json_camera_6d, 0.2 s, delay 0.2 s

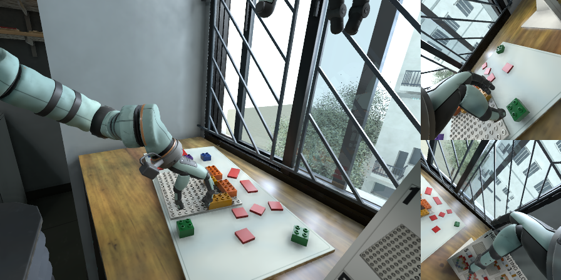R 86 -109 184, -6 94 33, 88 -11 47, 81, tips 13 -10 103, 18 89 104, 3 90 105. L -37 137 467, -5 94 33, -93 8 -36, 44, tips 13 -11 104, 20 -68 105, 5 -68 105. Camera 356, 5 -94 -33
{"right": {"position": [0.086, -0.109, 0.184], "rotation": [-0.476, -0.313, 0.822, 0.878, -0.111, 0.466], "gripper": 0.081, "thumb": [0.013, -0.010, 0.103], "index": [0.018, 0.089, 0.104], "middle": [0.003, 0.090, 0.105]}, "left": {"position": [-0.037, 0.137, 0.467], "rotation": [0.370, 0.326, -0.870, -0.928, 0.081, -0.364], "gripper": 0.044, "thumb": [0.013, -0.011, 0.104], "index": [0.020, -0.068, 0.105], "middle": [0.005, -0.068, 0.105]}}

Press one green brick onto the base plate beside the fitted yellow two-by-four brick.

{"right": {"position": [0.086, -0.109, 0.184], "rotation": [-0.476, -0.313, 0.822, 0.878, -0.111, 0.466], "gripper": 0.081, "thumb": [0.013, -0.010, 0.103], "index": [0.018, 0.089, 0.104], "middle": [0.003, 0.090, 0.105]}, "left": {"position": [-0.054, 0.159, 0.453], "rotation": [0.369, 0.327, -0.870, -0.928, 0.075, -0.366], "gripper": 0.043, "thumb": [0.013, -0.012, 0.104], "index": [0.021, -0.067, 0.105], "middle": [0.005, -0.067, 0.105]}}
